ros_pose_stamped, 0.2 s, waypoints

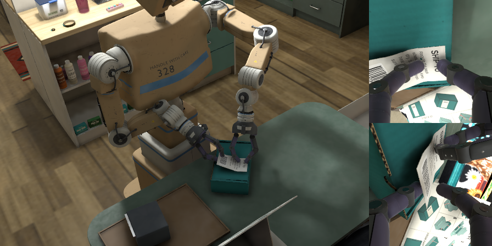R 420 -98 98, 89 15 -42, 37 29 88, 14, tips 0 -16 147, 0 15 146. L 481 -37 81, 27 -40 -87, 85 53 2, 14, tips 0 16 146, 0 -15 146. Base. Camera 1242 -856 1196, -62 46 -64, 66 75 -9
right_pose: {position: {x: 0.4199, y: -0.0984, z: 0.0981}, orientation: {x: 0.468, y: 0.702, z: 0.367, w: 0.392}}
right_gripper: {position: 0.0143}
right_thumb: {thumb_x: 0.0000, thumb_y: -0.0162, thumb_z: 0.1466}
right_index: {index_x: 0.0000, index_y: 0.0147, index_z: 0.1461}
left_pose: {position: {x: 0.4811, y: -0.0370, z: 0.0814}, orientation: {x: 0.471, y: 0.846, z: -0.113, w: 0.223}}
left_gripper: {position: 0.0144}
left_thumb: {thumb_x: 0.0000, thumb_y: 0.0157, thumb_z: 0.1457}
left_index: {index_x: 0.0000, index_y: -0.0153, index_z: 0.1464}
base: {forward: 0.0000, left: 0.0000, turn_left: 0.000}

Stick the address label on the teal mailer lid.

right_pose: {position: {x: 0.4164, y: -0.1003, z: 0.0977}, orientation: {x: 0.467, y: 0.703, z: 0.367, w: 0.392}}
right_gripper: {position: 0.0132}
right_thumb: {thumb_x: 0.0000, thumb_y: -0.0154, thumb_z: 0.1462}
right_index: {index_x: 0.0000, index_y: 0.0148, index_z: 0.1460}
left_pose: {position: {x: 0.4763, y: -0.0351, z: 0.0683}, orientation: {x: 0.471, y: 0.849, z: -0.117, w: 0.210}}
left_gripper: {position: 0.0155}
left_thumb: {thumb_x: 0.0000, thumb_y: 0.0173, thumb_z: 0.1477}
left_index: {index_x: 0.0000, index_y: -0.0150, index_z: 0.1463}
